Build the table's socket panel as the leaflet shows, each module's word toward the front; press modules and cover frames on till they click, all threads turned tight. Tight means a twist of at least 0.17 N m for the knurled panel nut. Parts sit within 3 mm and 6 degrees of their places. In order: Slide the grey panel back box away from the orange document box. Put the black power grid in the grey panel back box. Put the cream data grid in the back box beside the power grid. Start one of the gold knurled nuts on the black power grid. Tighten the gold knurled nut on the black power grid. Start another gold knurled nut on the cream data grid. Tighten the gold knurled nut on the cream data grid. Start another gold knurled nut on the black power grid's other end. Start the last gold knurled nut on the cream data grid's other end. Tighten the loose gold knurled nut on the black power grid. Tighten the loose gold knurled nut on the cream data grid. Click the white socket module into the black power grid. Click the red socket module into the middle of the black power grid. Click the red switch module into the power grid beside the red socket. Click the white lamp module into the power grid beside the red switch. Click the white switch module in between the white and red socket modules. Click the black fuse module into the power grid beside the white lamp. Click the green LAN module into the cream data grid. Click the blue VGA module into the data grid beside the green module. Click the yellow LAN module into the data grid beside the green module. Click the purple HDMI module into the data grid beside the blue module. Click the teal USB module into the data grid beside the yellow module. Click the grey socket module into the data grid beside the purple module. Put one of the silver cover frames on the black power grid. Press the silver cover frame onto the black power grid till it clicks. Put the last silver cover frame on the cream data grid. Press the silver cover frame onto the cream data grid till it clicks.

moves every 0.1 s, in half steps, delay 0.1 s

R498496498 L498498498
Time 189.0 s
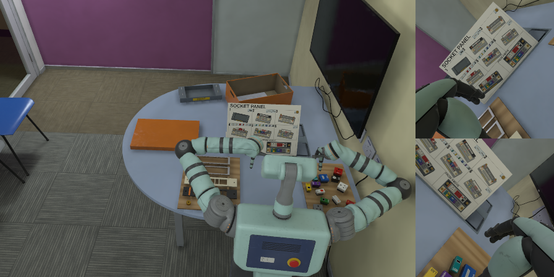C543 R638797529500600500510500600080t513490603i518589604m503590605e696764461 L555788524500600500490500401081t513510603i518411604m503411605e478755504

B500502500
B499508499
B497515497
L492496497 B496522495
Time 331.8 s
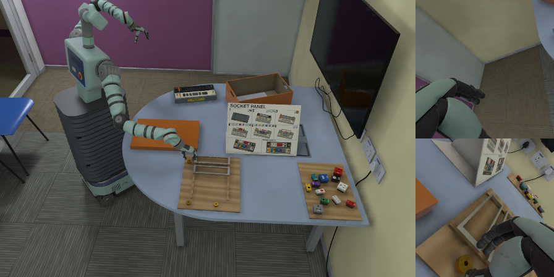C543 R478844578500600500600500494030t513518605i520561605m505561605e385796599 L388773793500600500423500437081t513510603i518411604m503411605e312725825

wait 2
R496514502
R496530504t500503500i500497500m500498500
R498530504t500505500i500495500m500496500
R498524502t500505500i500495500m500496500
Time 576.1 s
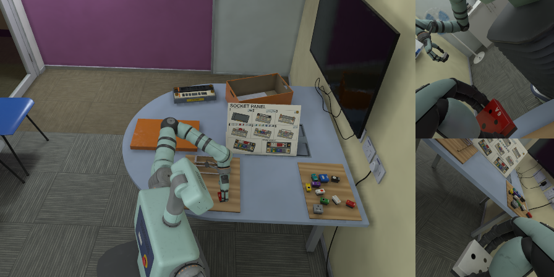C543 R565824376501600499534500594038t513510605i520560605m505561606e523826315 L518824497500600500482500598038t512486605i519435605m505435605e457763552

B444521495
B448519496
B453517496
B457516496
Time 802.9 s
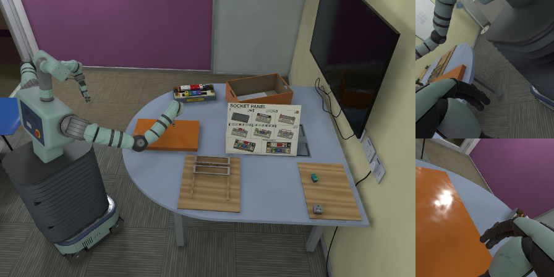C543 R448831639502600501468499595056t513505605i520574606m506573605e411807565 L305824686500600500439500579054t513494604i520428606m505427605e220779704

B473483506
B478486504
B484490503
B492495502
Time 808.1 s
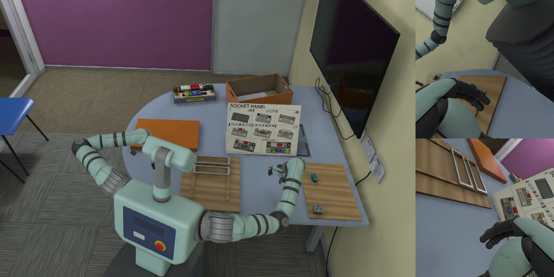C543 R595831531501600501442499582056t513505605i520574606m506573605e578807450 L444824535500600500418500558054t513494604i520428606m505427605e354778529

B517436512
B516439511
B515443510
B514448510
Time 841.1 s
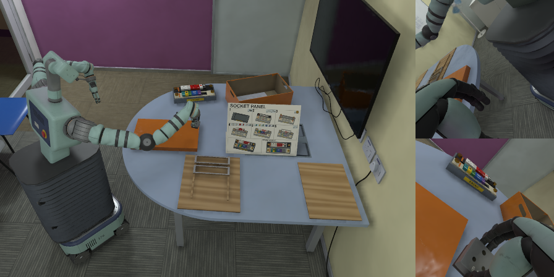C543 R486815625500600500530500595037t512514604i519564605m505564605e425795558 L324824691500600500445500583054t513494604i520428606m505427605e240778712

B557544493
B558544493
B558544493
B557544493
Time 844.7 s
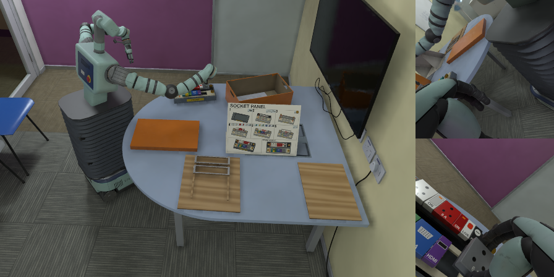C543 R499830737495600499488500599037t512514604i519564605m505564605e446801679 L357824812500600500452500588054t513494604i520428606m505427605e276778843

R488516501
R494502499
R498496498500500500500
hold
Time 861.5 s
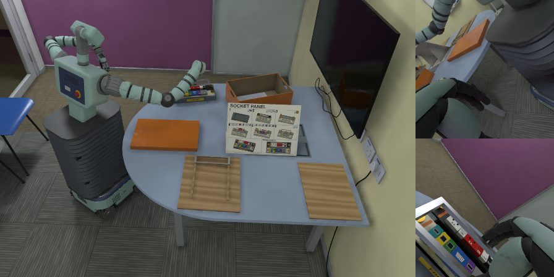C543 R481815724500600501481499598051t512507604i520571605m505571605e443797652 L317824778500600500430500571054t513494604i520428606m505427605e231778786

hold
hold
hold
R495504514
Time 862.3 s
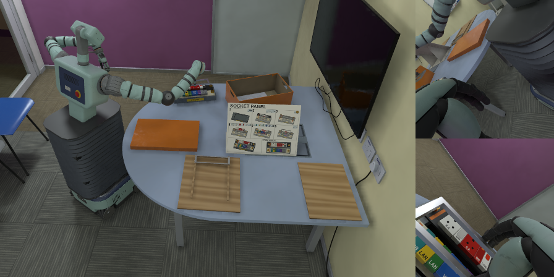C543 R480822737499600500482500598051t512507604i520571605m505571605e442800662 L318824778500600500430500571054t513494604i520428606m505427605e231779786

R486544577
R488544559500502498500
R492544541
R494542523
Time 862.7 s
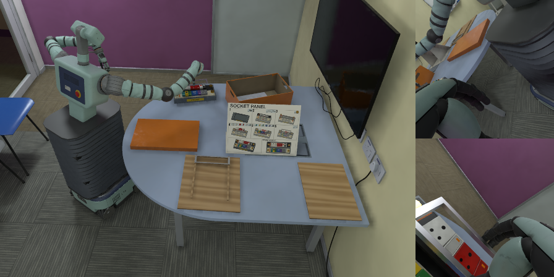C543 R478831750499600500484500599051t512507604i520571605m505571605e439802672 L318824778500600500430500571054t513494604i520428606m505427605e231778786

R497536510
R498520502
hold
hold
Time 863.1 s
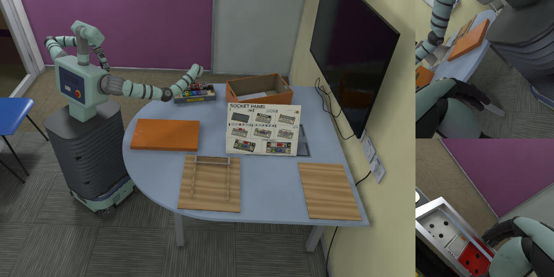C543 R478838752500600500484500599051t512507604i520571605m505571605e437805675 L318824778500600500430500571054t513494604i520428606m505427605e231778786

hold
R496498502490502497500
R493500505482502496500
R493502505488500497500
R496504502
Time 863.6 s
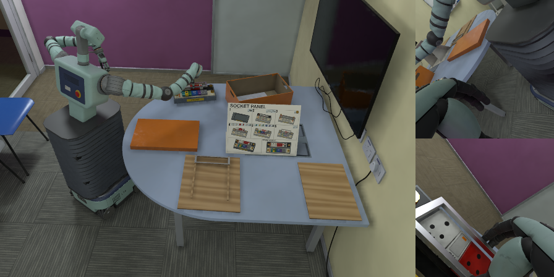C543 R477839753501600492485508598051t512507604i520571605m505571605e437803678 L317824778500600500430500571054t513494604i520428606m505427605e231778786

R500502498
R503498494500498500500
R505496494
R505498494
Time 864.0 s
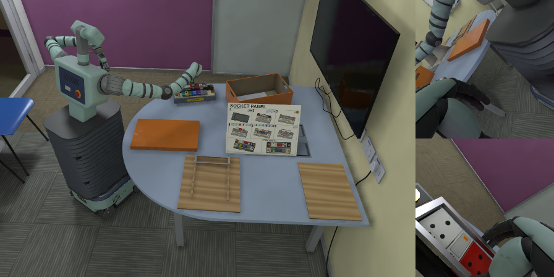C543 R478840753502600492484508598051t512507604i520571605m505571605e437803679 L317824778500600500430500571054t513494604i520428606m505427605e231778786

R502498496500500502500
R500498496500500504500
R499498494500502502500
R499498492500504500500
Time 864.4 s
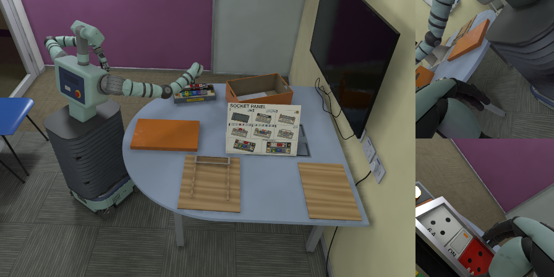C543 R478840752500600492483508598051t513507604i520571605m505571605e437803679 L317824778500600500430500571054t513494604i520428606m505427605e231778786

R499500492502504500500
R499500494504502500500
R499500494508500503500
R499500494512498503500
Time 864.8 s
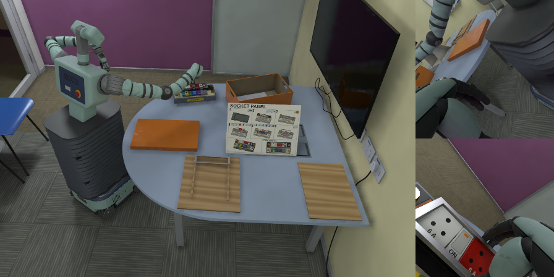C543 R478840752500600493486507599051t512508604i520572605m505572605e437804678 L317824778500600500430500571054t513494604i520428606m505427605e231778786

Rt504538490i499479497
hold
hold
R498506496502500500500
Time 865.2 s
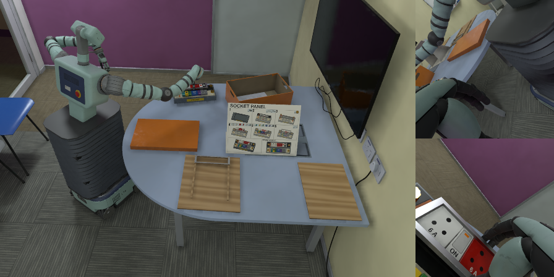C543 R478841752498600498485501599051t512508604i520572605m505572605e437805676 L317824778500600500430500571054t513494604i520428606m505427605e231778786

R498512496502500502500t503530494i499484498m499485497
R498508496t501510500i500495500m500495500
Rt500499500i500501500m500501500
Rt500499500i500501500m500501500
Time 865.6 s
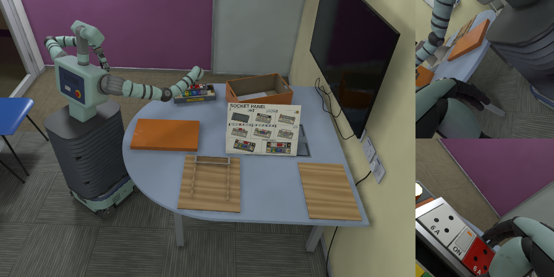C543 R478843752497600499485500599053t512506605i520572605m505572606e436806677 L317824778500600500430500571054t513494604i520428606m505427605e231778786

Rt500499500i500502500m500501500
R498498498t500498500i500502500m500502500
Rt500494499i500505500m500505500
Rt500495500i500506500m500506500
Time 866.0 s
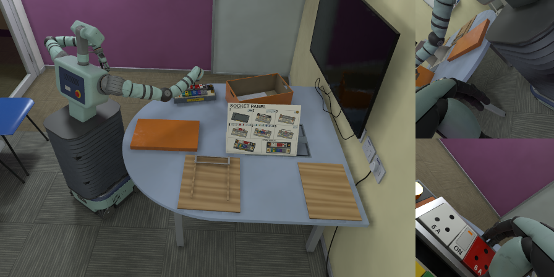C543 R478843752497600499485500599058t512504604i520575605m505575605e436806677 L317824778500600500430500571054t513494604i520428606m505427605e231778786

Rt501498500i500503500m500503500
Ri500499500m500499500
Rt501501500i500496500m500497500
R498490498t500501500
R498482498500500496500
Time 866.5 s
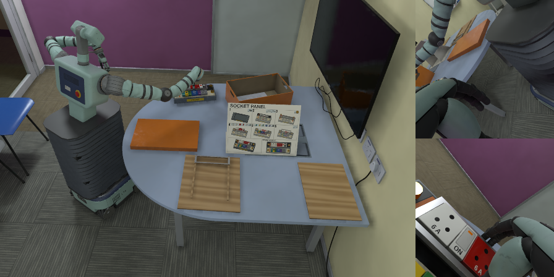C543 R478843752497600499485500599064t513502604i520578605m505578605e436806677 L317824778500600500430500571054t513494604i520428606m505427605e231778786

R498480498
R498482498500500496500
R498488498
R498494498
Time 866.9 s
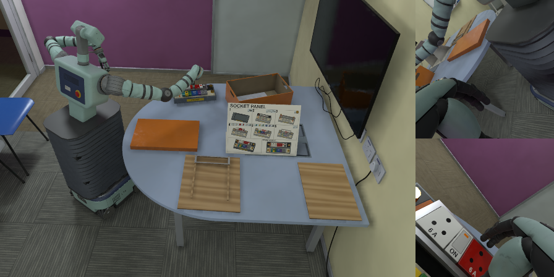C543 R478840752500600499485501599062t513502604i520576605m505577605e437805676 L317824778500600500430500571054t513494604i520428606m505427605e231778786

hold
Rt500503500i500498500m501497500
Rt500506500i500496500m501495500
Ri500496500m500495500
Rt500505500i500495500m500495500
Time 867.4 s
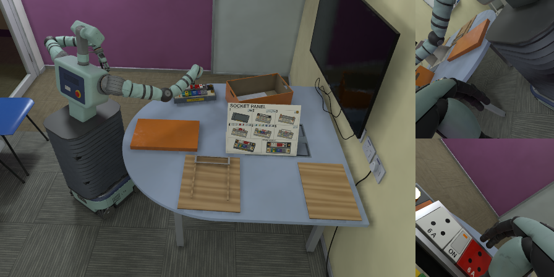C543 R478839752500600499485501599057t513504604i520574605m506574606e437805675 L318824778500600500430500571054t513494604i520428606m505427605e231778786

Rt500501500i499500500m500499500
Rt500510500i499495500m500495499
Rt500502500i500498500m500498500
Rt500511499i500494500m500494499
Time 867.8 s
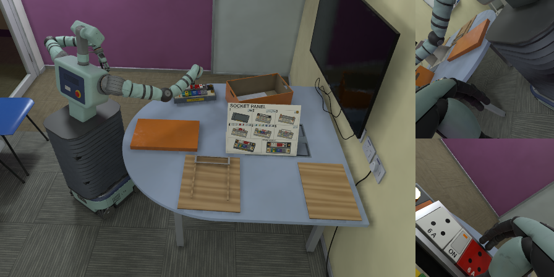C543 R478839752500600499485501599045t513512604i519569606m505569605e437805675 L317824778500600500430500571054t513494604i520428606m505427605e231778786

Rt500498500i501500500m500500501
Rt500497500m500501500
Rt500494500
Rt500497500
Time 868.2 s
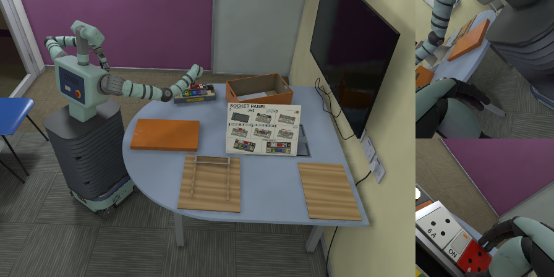C543 R478839752500600499485501599043t513512604i520568605m505568605e437805676 L317824778500600500430500571054t513494604i520428606m505427605e231778786

hold
hold
R498504498
R498514498
R498520498
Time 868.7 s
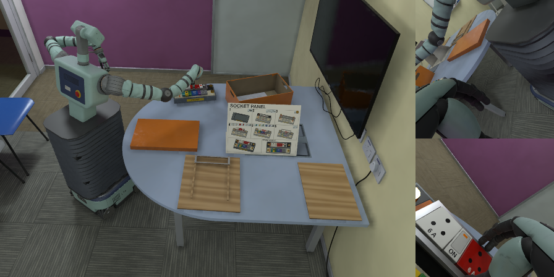C543 R478840752500600499485501599046t513510604i520568605m505568605e437805676 L317824778500600500430500571054t513494604i520428606m505427605e231778786

R500526496
R500526496m500501502
R500526496i500501500
Rt500501500
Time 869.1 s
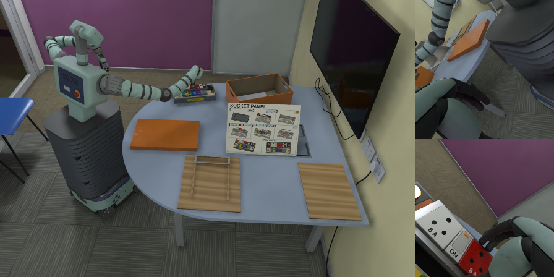C543 R478840752501600501485499599045t512510604i520568605m505568604e436806676 L317824778501600500430501571054t513494604i520428606m505427605e231779786

Rm501502503
Ri500501500
Rm501503503
R501524494
R501516494t501502501m501503504
R500508496i500502501m501504504
R500502496
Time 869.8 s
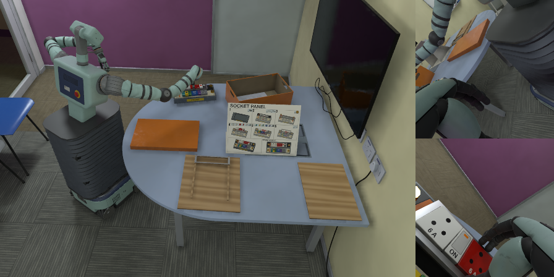C543 R478840752501600501485499599045t513510605i520568605m505567605e436806676 L317824778500600500430500571054t513494604i520428606m505427605e231779787

R500498496t500499500i500503500m501508503
R498498496t500492500i500507500m501514502
Rm500516501
Ri500504500m500516500
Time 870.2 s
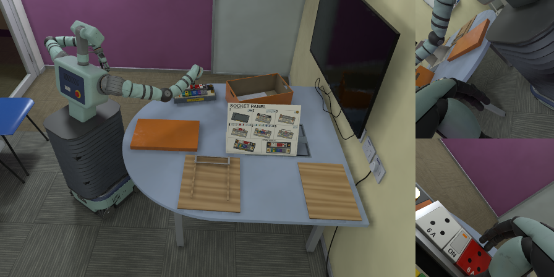C543 R478840752500600500485500599059t513505605i520575606m506578608e437806676 L318824778500600500430500571054t513494604i520428606m505427605e231779786

R498498498500500500500m499501498
R498506496m499495498
R498516496m499494498
R498512498
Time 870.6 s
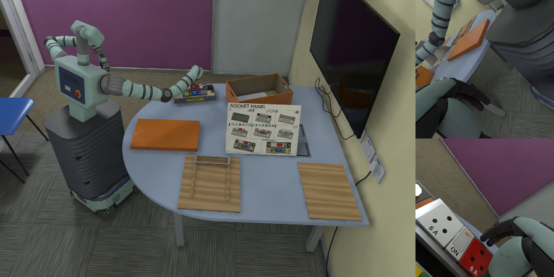C543 R478842752500600500485500599062t513503605i520576606m505578605e436806676 L317824778500600500430500571054t513494604i520428606m505427605e231778786

hold
hold
Ri500499499m500497500
Rt500502499i500497499m500495500
Ri500496500
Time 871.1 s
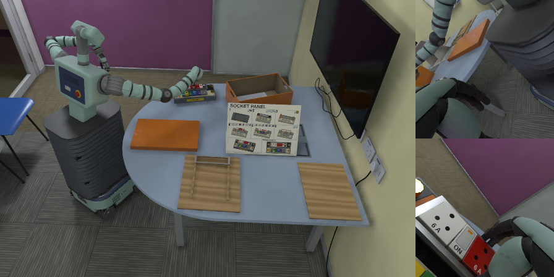C543 R478843752500600500485500599060t513503605i520575605m505575605e436807676 L317824778500600500430500571054t513494604i520428606m505427605e231778786

Rt500503499i500494500m501500500
Rt500505500i500499500m500501500
Rt500506500
Rt500514499i499493500m500493499
Rt501528496i499484499m500485498
Rt503538491i498477498m500479496
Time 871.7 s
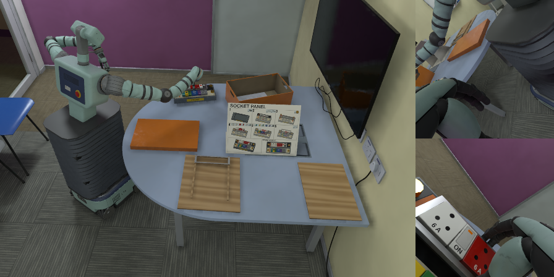C543 R478843752500600500485500599052t513508604i520573605m505573605e436807676 L317824778500600500430500571054t513494604i520428606m505427605e231778786

Rt503537490m499481496
Rt503539489i498477497m499480496
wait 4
R498494498
R498492498
R498492498
hold
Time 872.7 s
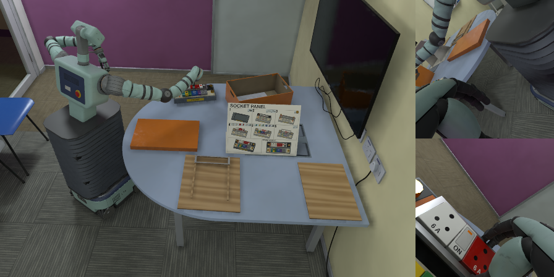C543 R478843752500600499485501599051t513508605i520572605m505572605e436807676 L318824778500600500430500571054t513494604i520428606m505427605e231778786

R498492498
hold
Rt502530493i499483498m500485497
R498494498t500511499i500494500m500495499
R498496498t500499500i500501500m500501500
R498498498t500499500m500501500
R498494498t500499500i500502500m500502500
R498474498t500499500i500502500m500502500
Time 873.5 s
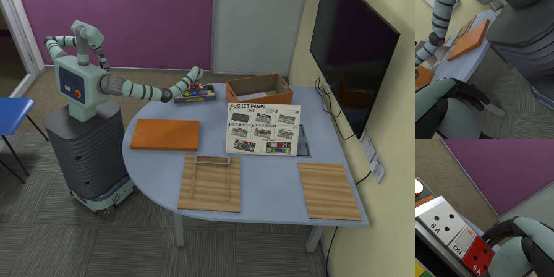C543 R478843752500600500485500599056t513505605i520574605m505574605e436806676 L317824778500600500430500571054t513494604i520428606m505427605e231778786

R498454498t500494499i500507500m500506500
R498446498t500491500i500509500m500508500
R498450498t500494500i500505500m500505500
R498468498t500498500i499500500m500501500
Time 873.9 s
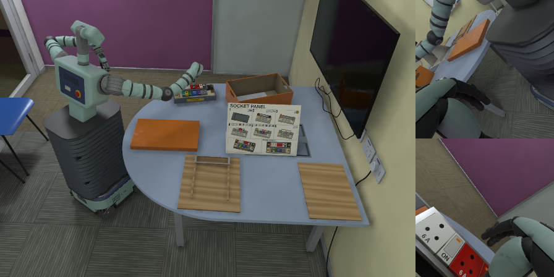C543 R478834752500600500485500599070t513498604i520582606m505581605e438804675 L317824778500600500430500571054t513494604i520428606m505427605e231778786

Rt500501500i500497500m500498500
R498496498
hold
hold
Rt500501500 B494498498
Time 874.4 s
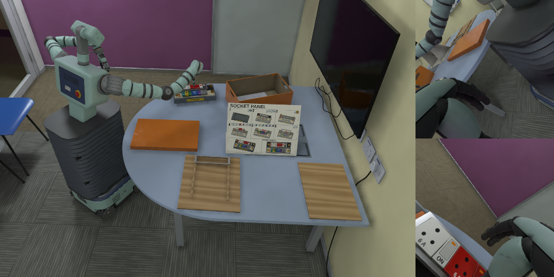C543 R478831752500600500485500599069t513498604i520580606m505580605e438802675 L318824778500600500430500571054t513494604i520428606m505427605e231778786

B483495495
B471491491
B461488488
B452485485
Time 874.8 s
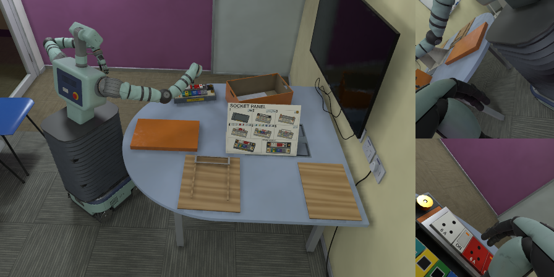C543 R477831737500600499487501599068t513499604i520580606m505580605e435802660 L316824767500600500432500573054t513494604i520428606m505427605e230778776

B445483483
B441482482
B440482481
B441482482
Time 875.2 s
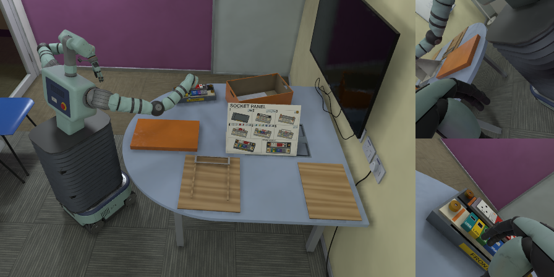C543 R472831706500600500492500600068t513499604i520580606m505580605e428802637 L313824744500600500435500576054t513494604i520428606m505427605e228778761

B445483483
B452485485
B461488487
B471491491
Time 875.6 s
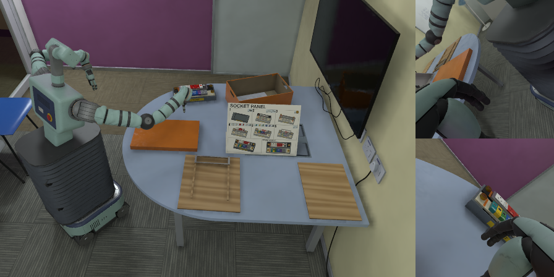C543 R466831675500600500497500600068t513499604i520580606m505580605e418802608 L309824721500600500439500579054t513494604i520428606m505427605e225779742

B482495495
B493497497
B499492497
B499481495
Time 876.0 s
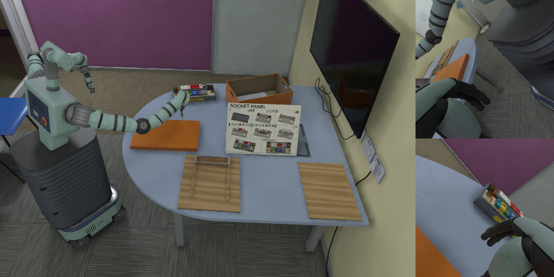C543 R464831666500600500498500600068t513499604i520580606m505580605e414802597 L308824715500600500440500580054t513494604i520428606m505427605e224779735

B498469492
B497458489
B496450486
B495443484
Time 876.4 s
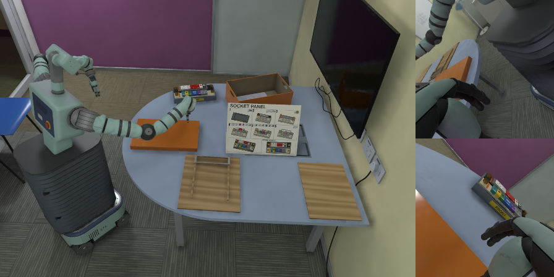C543 R476831650500600499501501600068t513499604i520580606m505580605e422802584 L321824703500600500443500582054t513494604i520428606m505427605e235778727

B494439483
B494437482
B494437482
B494439483
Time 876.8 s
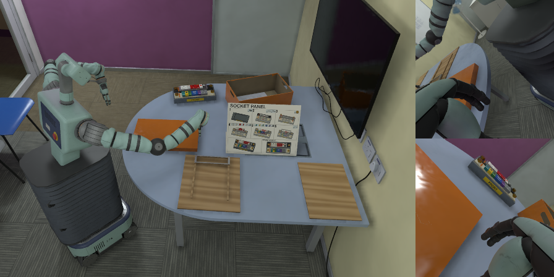C543 R496831619500600499507501600068t513499604i520580606m505580605e438802557 L344824680500600500447500585054t513494604i520428606m505427605e258778709

B495444485
B496452487
B497461489
B498472492
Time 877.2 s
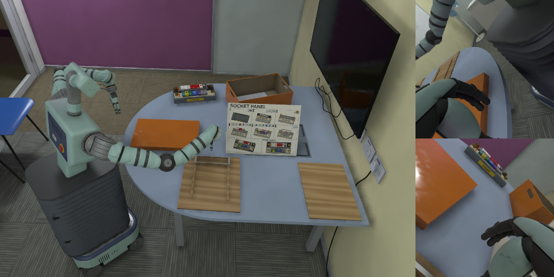C543 R512832592500600500511500599068t513499604i520580606m505580605e451802531 L363824659500600500451500587054t513494604i520428606m505427605e279778691

B498484495
hold
hold
hold
